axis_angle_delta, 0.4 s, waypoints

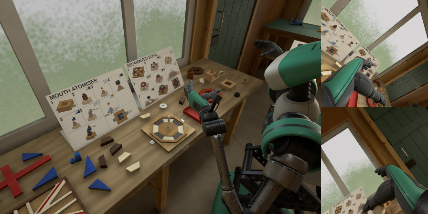R 268 -519 332, 88 46 -6, 45 -81 38, 96, tips 15 -12 123, 21 106 124, 4 106 125, -13 107 122, -28 104 102. L 435 98 352, -4 -100 1, -100 4 -1, 96, tips 15 12 123, 21 -106 124, 4 -106 125, -13 -107 122, -28 -104 102. Base. Camera 298 782 789, 34 -70 -63, -89 -45 1

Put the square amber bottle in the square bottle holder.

right position: -0.1 0.0 0.1; rotation: 0.35 0.16 -0.92 0.1
left position: -0.1 0.0 0.1; rotation: 0.32 0.92 0.20 0.2
base: -0.1 -1.1 -0.5
